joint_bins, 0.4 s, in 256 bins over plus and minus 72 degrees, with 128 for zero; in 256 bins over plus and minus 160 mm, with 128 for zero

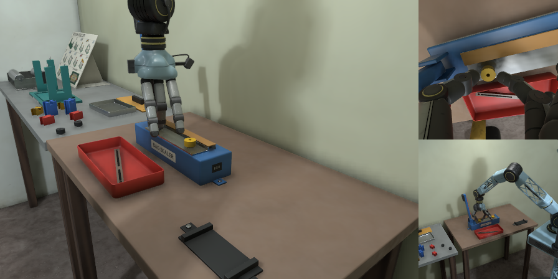R joints -33 45 -25 93 23 48 122, 756 197 99, 0 0 -100, -56 -83 0, 29, tips 0 -27 175, 30 114 165, 0 26 178, -30 114 166. Torso joints 531. Camera 171 -388 355, 76 54 -36, 58 -81 1

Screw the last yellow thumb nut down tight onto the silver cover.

139 125 144 128 113 126 72 54 128 127 128 128 135 123 128 128 128 128 135 122 128
